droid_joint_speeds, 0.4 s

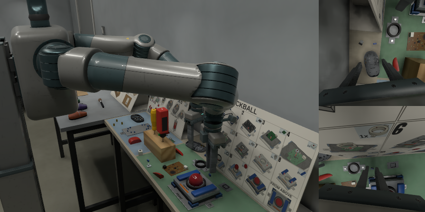R joints 88 49 -119 104 81 -61 72, 562 -312 37, 0 0 -100, -23 -97 0, 23. L joints 88 -8 -123 63 -76 59 -9, 635 -108 30, 0 0 -100, -97 -22 0, 76. Torso joints 774. Base. Camera -13 -1050 656, 41 84 -36, 89 -45 -3

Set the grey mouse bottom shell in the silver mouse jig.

[0.00, 0.00, 0.00, 0.00, 0.00, 0.00, 0.00, 0.82, -0.05, -0.02, -0.01, -0.05, -0.02, -0.02, -0.02, 0.40, 0.000, 0.000, 0.000, 0.000]
